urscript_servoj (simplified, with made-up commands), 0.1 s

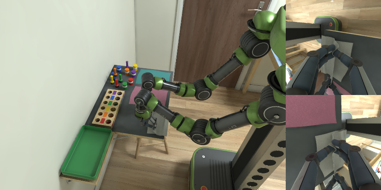R joints -16 30 82 -2 -105 -165, 554 -72 49, -54 0 -84, -84 0 54, 0, tips 0 -4 146, 12 5 148, -12 3 147. L joints -16 30 82 -2 -105 -165, 555 68 49, -54 0 -84, 84 -1 -54, 0, tips 0 6 145, 12 -3 148, -12 -3 146. Torso joints 506. Base. Camera 466 843 1045, 14 -71 -69, -98 -19 0
right: servoj([-0.2729, 0.5263, 1.4333, -0.0348, -1.8315, -2.8844])
right: rq_move(255)
right: set_thumb([0.000, -0.004, 0.146])
right: set_index([0.012, 0.005, 0.148])
right: set_middle([-0.012, 0.003, 0.147])
left: servoj([-0.2801, 0.5303, 1.4251, -0.0348, -1.8271, -2.8789])
left: rq_move(255)
left: set_thumb([0.000, 0.006, 0.145])
left: set_index([0.012, -0.003, 0.148])
left: set_middle([-0.012, -0.003, 0.146])
set_torso([0.506])
set_base([0.000, 0.000, 0.0000])

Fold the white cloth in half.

right: servoj([-0.2611, 0.5772, 1.2943, -0.0154, -1.8253, -2.8808])
right: set_thumb([0.000, 0.026, 0.124])
right: set_index([0.012, -0.022, 0.133])
right: set_middle([-0.012, -0.022, 0.132])
left: servoj([-0.2675, 0.5851, 1.2787, -0.0137, -1.8212, -2.8755])
left: set_thumb([0.000, -0.025, 0.125])
left: set_index([0.012, 0.022, 0.132])
left: set_middle([-0.012, 0.019, 0.133])
